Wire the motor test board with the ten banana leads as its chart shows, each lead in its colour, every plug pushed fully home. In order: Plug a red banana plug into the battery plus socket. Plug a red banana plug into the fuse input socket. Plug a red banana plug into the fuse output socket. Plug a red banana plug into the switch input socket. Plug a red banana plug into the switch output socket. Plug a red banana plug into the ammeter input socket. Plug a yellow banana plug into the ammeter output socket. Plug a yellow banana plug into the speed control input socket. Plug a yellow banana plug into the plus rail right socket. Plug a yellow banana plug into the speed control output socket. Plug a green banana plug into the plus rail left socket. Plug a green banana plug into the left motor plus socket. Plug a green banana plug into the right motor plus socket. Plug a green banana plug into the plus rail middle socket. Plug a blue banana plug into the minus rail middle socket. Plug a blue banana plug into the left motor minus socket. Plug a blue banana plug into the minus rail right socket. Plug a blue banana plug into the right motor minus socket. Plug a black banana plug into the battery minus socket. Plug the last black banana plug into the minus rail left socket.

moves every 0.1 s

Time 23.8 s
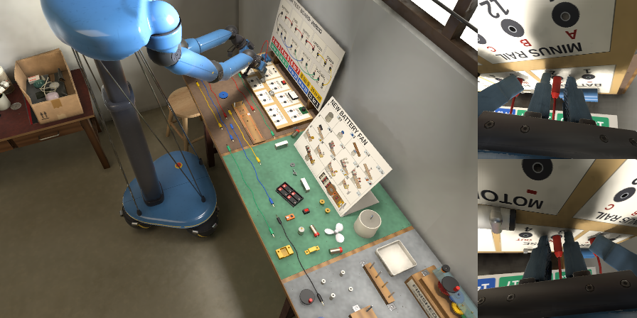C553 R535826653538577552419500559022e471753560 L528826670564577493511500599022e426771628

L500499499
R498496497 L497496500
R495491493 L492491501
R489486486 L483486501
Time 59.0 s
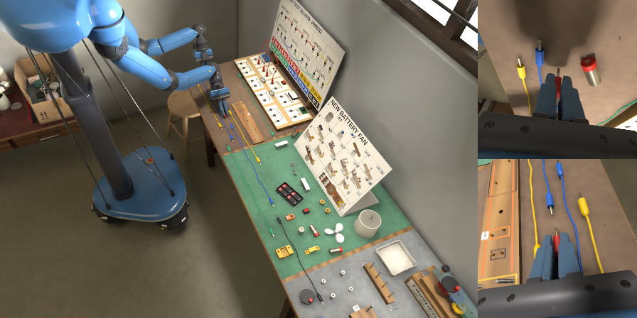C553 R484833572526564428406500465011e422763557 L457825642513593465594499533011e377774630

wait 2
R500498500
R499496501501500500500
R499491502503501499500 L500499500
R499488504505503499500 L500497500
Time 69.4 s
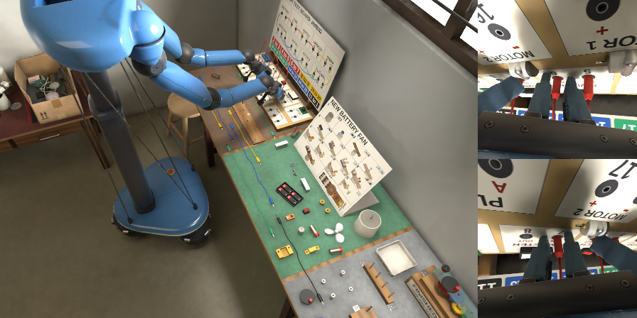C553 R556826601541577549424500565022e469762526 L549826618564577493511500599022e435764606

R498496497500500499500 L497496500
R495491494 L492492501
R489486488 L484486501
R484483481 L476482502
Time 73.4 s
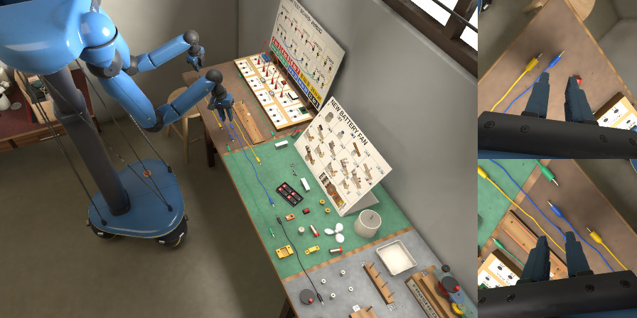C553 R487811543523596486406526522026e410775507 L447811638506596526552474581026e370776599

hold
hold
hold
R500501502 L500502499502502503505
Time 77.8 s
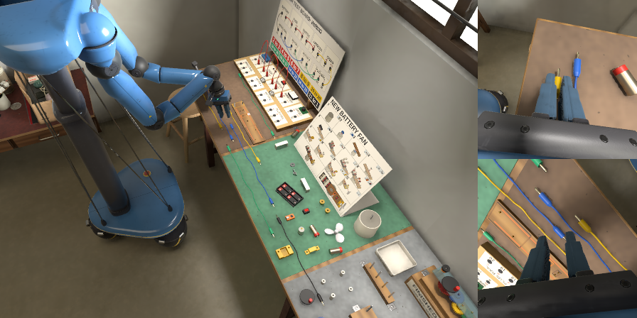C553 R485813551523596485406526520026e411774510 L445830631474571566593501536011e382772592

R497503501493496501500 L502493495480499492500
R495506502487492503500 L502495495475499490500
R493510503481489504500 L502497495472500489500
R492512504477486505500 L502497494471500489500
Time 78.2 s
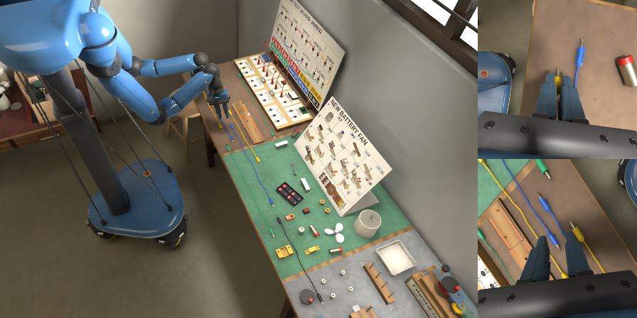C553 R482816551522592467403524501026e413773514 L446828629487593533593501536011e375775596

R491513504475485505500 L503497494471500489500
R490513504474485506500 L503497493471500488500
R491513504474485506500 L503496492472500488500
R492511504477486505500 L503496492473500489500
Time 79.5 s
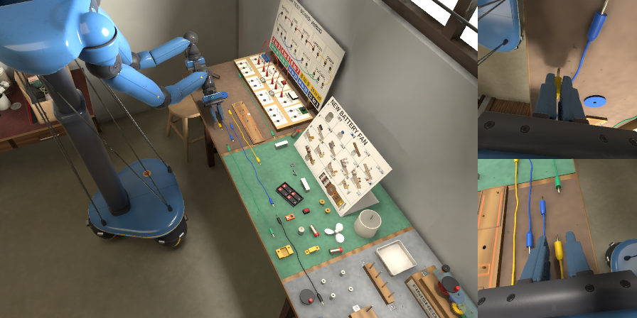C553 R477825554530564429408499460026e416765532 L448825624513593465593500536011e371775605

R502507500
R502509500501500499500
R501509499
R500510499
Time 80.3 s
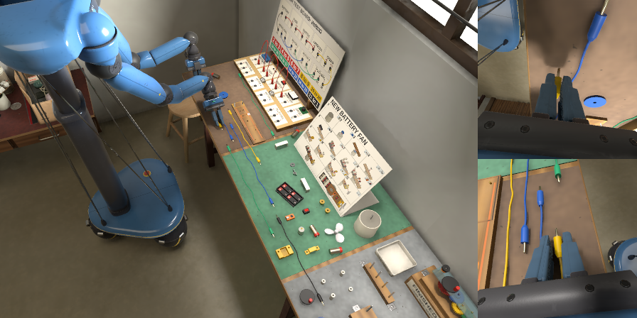C553 R478832554531564430408500460018e418763534 L448825624513593465593500536011e371775605

hold
hold
R500500500500500500483
hold
hold
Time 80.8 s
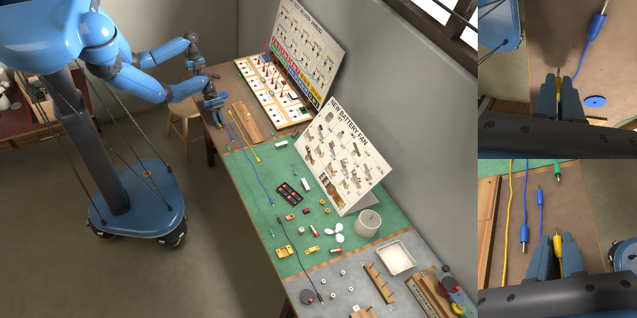C553 R478833554531564430408500460015e418763535 L448825624513593465593500536011e371775605

hold
hold
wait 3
R500498500
R500495501
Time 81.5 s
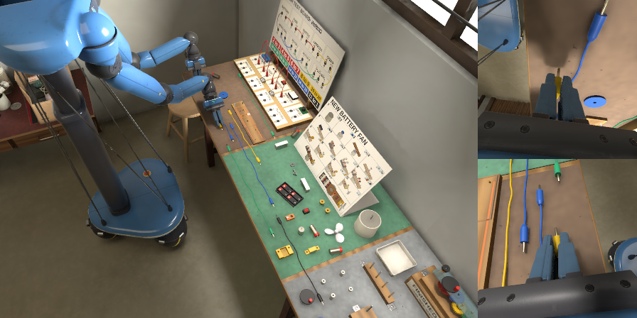C553 R478832554531564430408501460011e418763535 L448825624513593465593500536011e371775605

R499491503502501500500 L500498500
R498488505505503499500 L499496500
R497486507511506498500 L499493500
R497485509518509498500 L500490499
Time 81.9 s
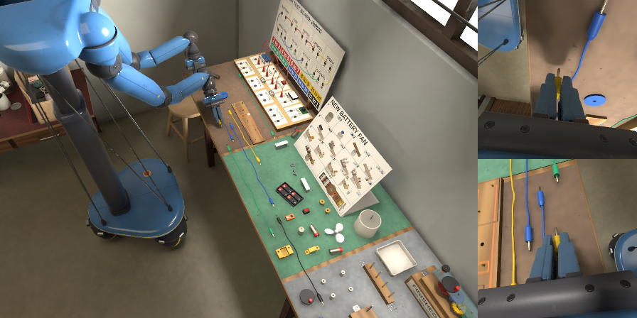C553 R477828556529570435407505465011e416765531 L448824624513593465593500536011e371775605

R497485511522512497500 L500488499
R497485511524514496500 L500487499
R497485510525514496500 L501487498499497499500
R497485509526513497500 L503487495498493499500
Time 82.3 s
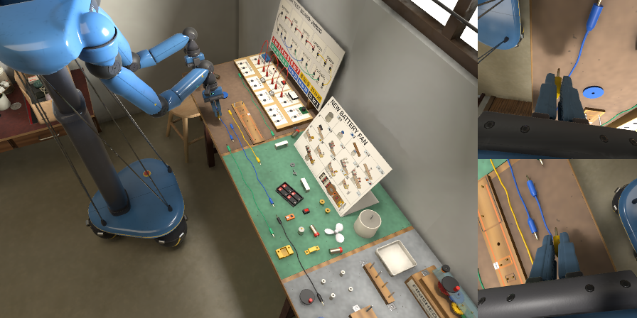C553 R476821561522588459403519488011e413770522 L448818623515592465593500538011e371775605

R499486507526513497500 L506489491497486497500
R501488503525514497500 L510490486497481495500
R502489501525514496500 L511492483496477494500
R503489500526514496500 L512492481495474494500
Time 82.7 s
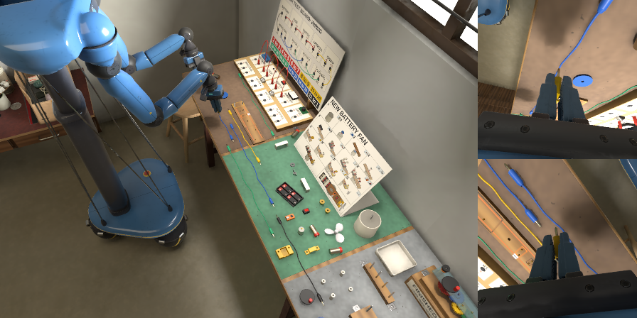C553 R476815563522597491404523517011e408774512 L452814618529590467579497561011e365777601

R503489500526513496500 L512492481495473493500
R502489500526513496500 L512491482495474493500
R502490500526513496500 L512492481495474493500
R502491500525513496500 L512492481495474493500
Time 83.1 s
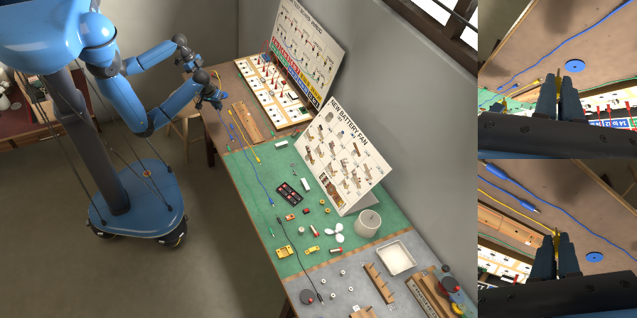C553 R477811563529592524412516544011e400778501 L457810609550583476548496588011e355778595

R501492500524513497500 L511492482495474494500
R501493500523512497500 L510493483496476494500
R501495500518509497500 L508495487497483495500
R500497499511506498500 L505497492498489497500
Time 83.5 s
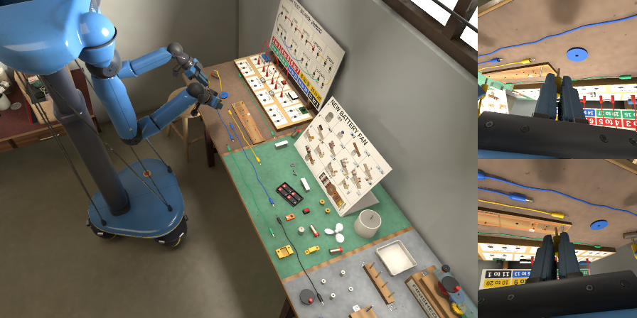C553 R478808563540579547422502562011e389779492 L462808602562578491516499599011e348779592

R500499500505503499500 L503498496499494499500
hold
hold
hold
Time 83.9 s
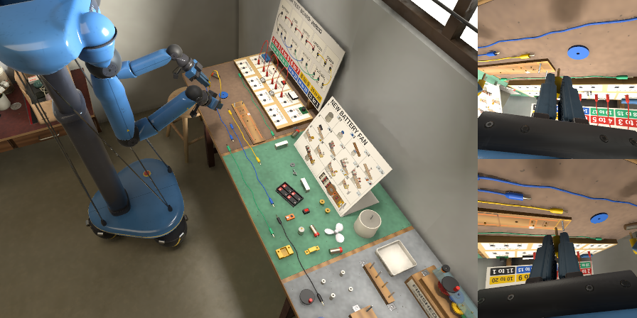C553 R478807563542577549424500565011e388779491 L462807601563577493510500599011e348779592

hold
L499500500
hold
R499500500 L498501501
hold
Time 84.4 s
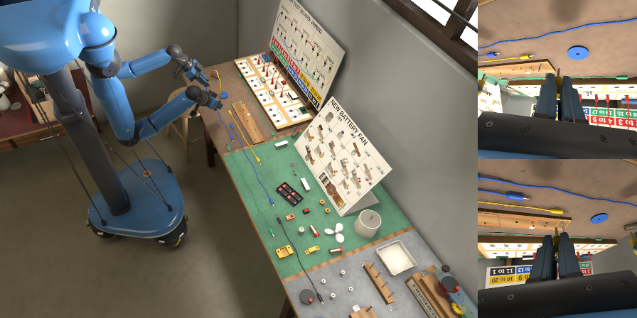C553 R477807563542577549424500565011e388779491 L462807601563577493510500599011e348779592

hold
hold
B501499500
B506494500
B514488500
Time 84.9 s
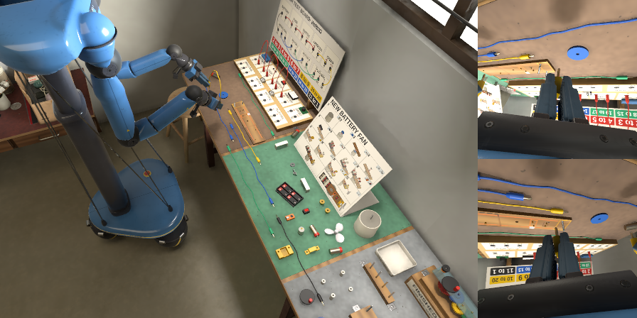C553 R478807563542577549424501565011e389779491 L462807601564577493511500599011e349779591

L503500499500500500500 B521482499
B527477499
B532472499
L501501499 B535470499
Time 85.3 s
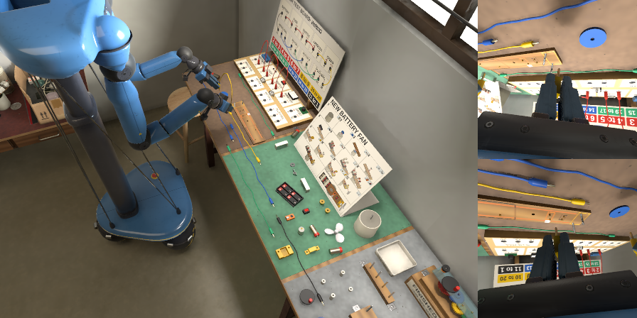C553 R493807558542577549424500565011e403779486 L477807596564577493511500599011e363779587

B536469499
B536469499
B534470499
B532473499
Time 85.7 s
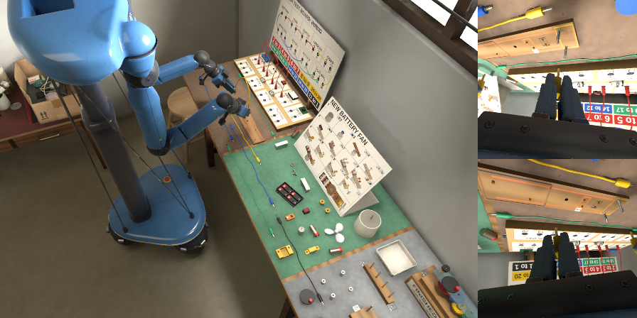C553 R513808550542577549424500565011e422779479 L497807589564577493511500599011e383779580

B528476499
B522481499
B515487500
B508493500
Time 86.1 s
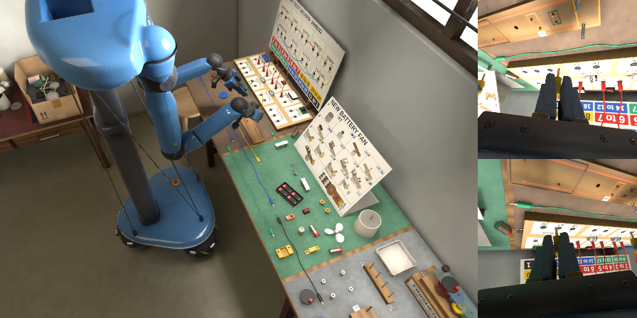C553 R526808545541577549424500565011e435779474 L511808584563577493511500599011e395779575

hold
hold
hold
hold
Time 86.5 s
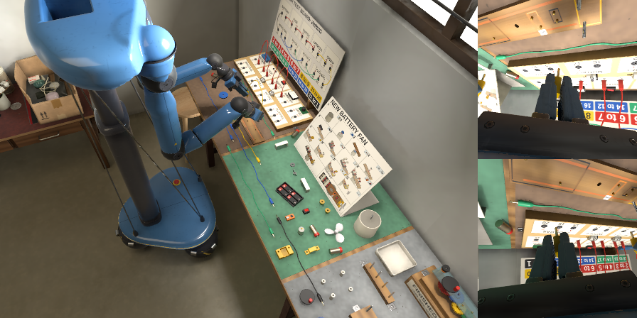C553 R525807545542577549424500565011e435779474 L510807584564577493511500599011e396779575

hold
R507501504 L508501501
R513502509 L516502503
R523503516 L527503506
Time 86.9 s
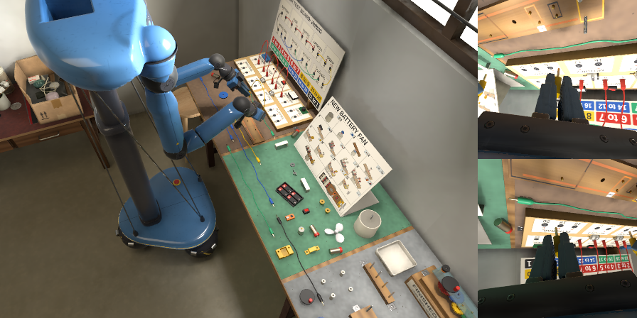C553 R529808547542577549424500565011e438779476 L514808584564577493511500599011e399779576

R532504522 L537504508
R538505526 L544505508
R539505527 L547505508
R539505527 L547505509
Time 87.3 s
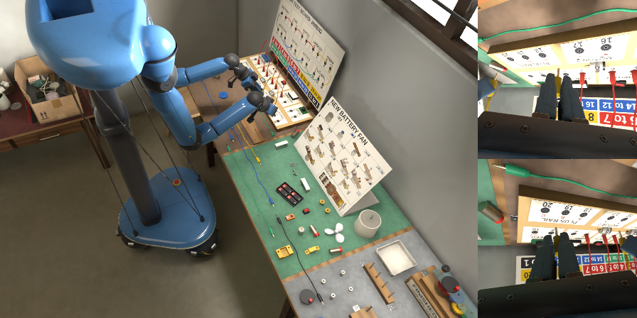C553 R542810556542577549424500565011e453777486 L530810587564577493511500599011e417777579

R539505526 L545504509
R536505525500499500500 L543504508
R533506524 L540506507
R526509519 L532509505
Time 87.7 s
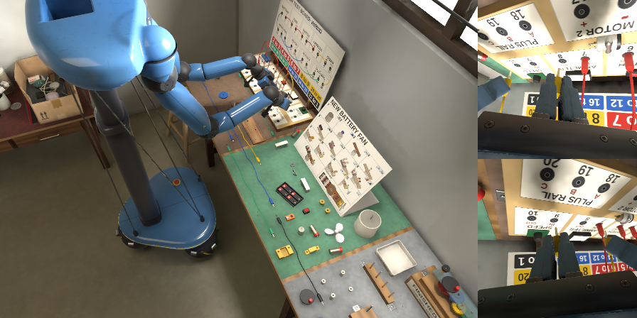C553 R560813569541577549423500564011e469770496 L552813591563577493511500599011e435770582

R518512514 L523512503
R511513509 L514513501
R506512506 L508513499
R502510504 L504510499
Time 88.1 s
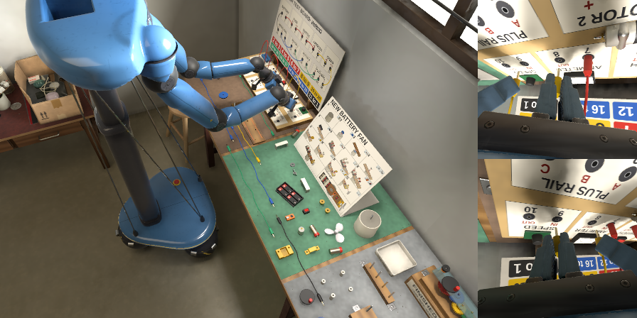C553 R567819574541577549423500564011e476766501 L559819592563577493511500599011e443766583

R501507503 L503506499
hold
L500501500
hold
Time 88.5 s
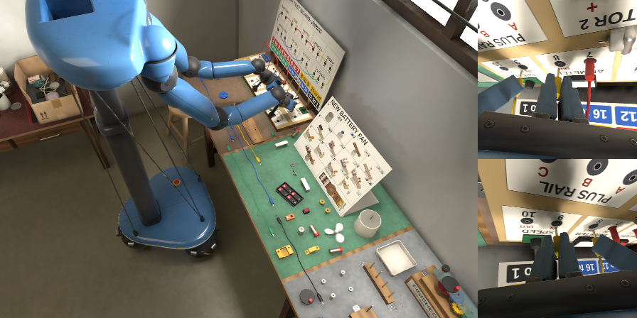C553 R567821575541577549424500564011e477765502 L560821592564577493511500599011e444765583

hold
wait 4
L500499499
hold
hold
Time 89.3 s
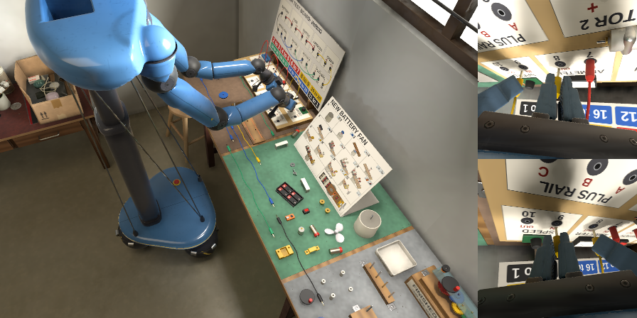C553 R567821575541577549424500564011e477765502 L560820592564577493511500599011e444765583

hold
R499501501 L499501501500500498500
R498501501 L498502502500500497500
R498501501 L498503501
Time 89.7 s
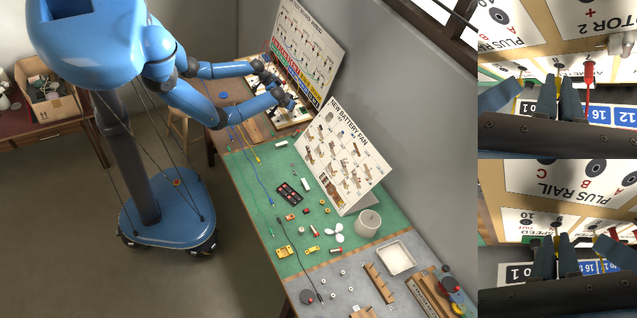C553 R566821575541577549423500564011e477765502 L560821592565575493511500599011e443766583

R499502500 L500502500
R500504499 L500503500
R500505499 L500505500
R500507500 L500506500
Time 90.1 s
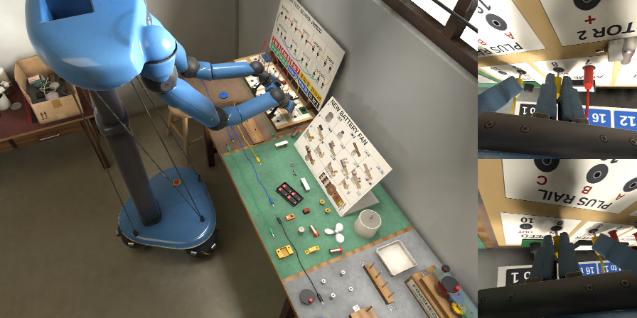C553 R566823575541577549424500564011e477765502 L560823592566575493511500599011e443766583

R499507500 L500507500
R499505500
hold
hold
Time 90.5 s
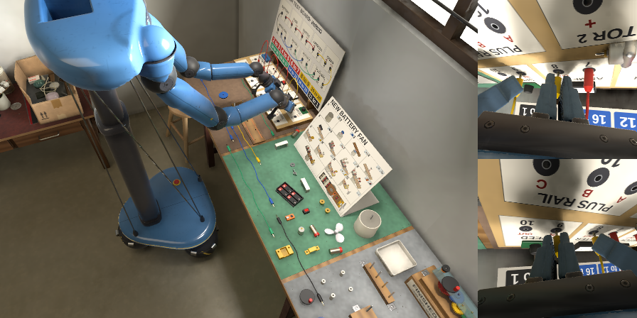C553 R566824575542576549424500565011e477765502 L560824592566575493511500599011e443766583

R499509499499500502500 L499508500500500502500
R499513499498500502500 L499512500
R498514498 L498514500500500502500
R498516498498500502500 L498517501500500503500
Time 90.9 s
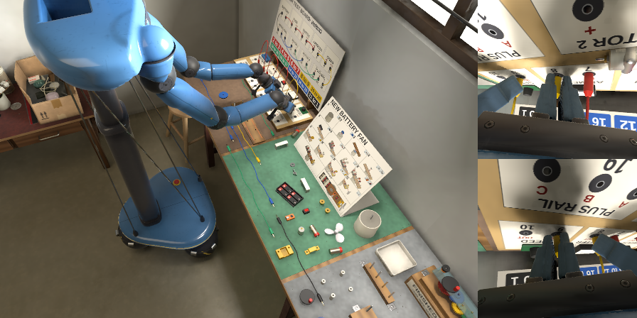C553 R566825575543576549424501565011e477764502 L560825592567574493511499599011e444765583

R498517498 L498517501
hold
hold
hold
R499507499498500502500 L499507500500499502500
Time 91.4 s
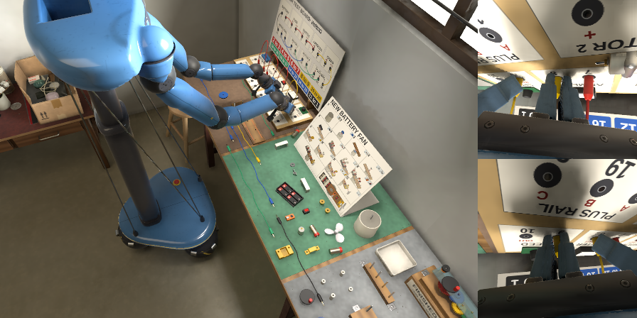C553 R566826575542576549424500565011e478764502 L560826592566574493511500599011e445765583

R500502500499500501511 L500502500500500501511
R500501500 L500501500
hold
L500500500
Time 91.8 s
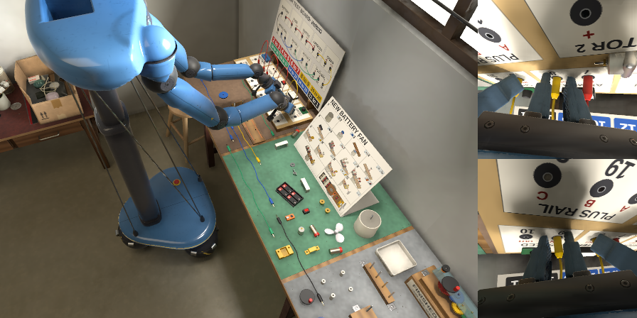C553 R566827575542577549424500565022e477765502 L560826592566575493511500599022e444766583

R500499500
R498496498 L497496500
R495492494 L492491501
R490486487 L483486502
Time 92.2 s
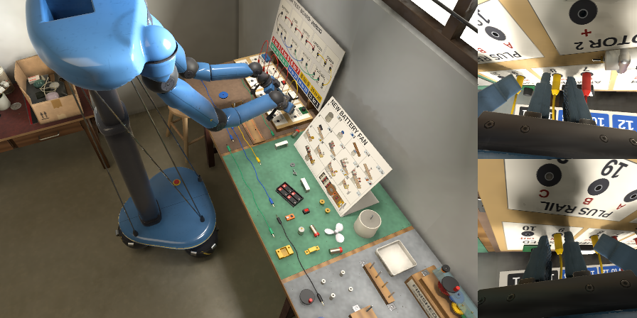C553 R565824573541577549424500565022e475766501 L557824592566575493511500599022e442767583

R483482481 L474483502
R476484473501500500500 L464485503
R471489467 L456489505
R468494462 L450493505
